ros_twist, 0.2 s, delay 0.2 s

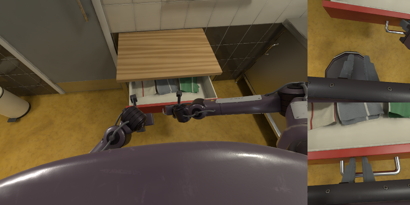R 447 -154 87, 56 4 -83, 0 -100 -4, 13. L 331 19 196, 28 -10 -96, 0 -99 10, 20. Base. Camera 118 -8 783, 47 -5 -88, -11 -99 0

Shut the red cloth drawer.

right_twist: {linear: {x: 0.071, y: 0.001, z: -0.001}, angular: {x: 0.00, y: 0.00, z: 0.00}}
right_gripper: {position: 0.013}
left_twist: {linear: {x: 0.000, y: 0.000, z: 0.000}, angular: {x: 0.00, y: 0.00, z: 0.00}}
left_gripper: {position: 0.020}
cmd_vel: {linear: {x: 0.000, y: 0.000}, angular: {z: 0.00}}
